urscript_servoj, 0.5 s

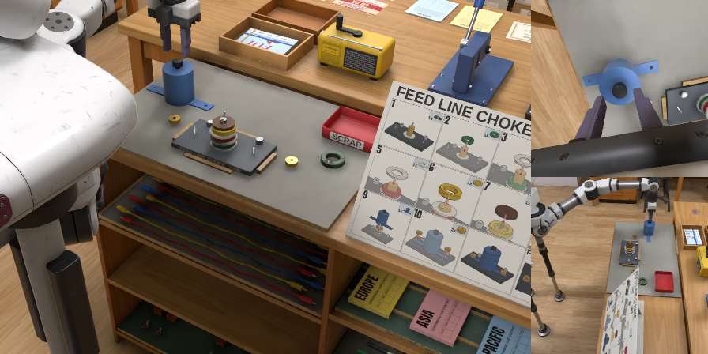R joints -52 105 97 49 74 95 -2, 835 313 145, 0 0 -100, 11 -99 0, 40. Torso joints 476. Base. Camera -223 -704 929, 64 46 -62, 59 -80 2
servoj([-0.9154, 1.8377, 1.6906, 0.8527, 1.2957, 1.6548, -0.0435])
rq_move(162)
set_torso([0.476])
set_base([0.000, 0.000, 0.0000])

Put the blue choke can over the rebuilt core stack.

servoj([-0.9335, 1.8074, 1.7019, 0.9014, 1.3110, 1.6121, -0.0626])
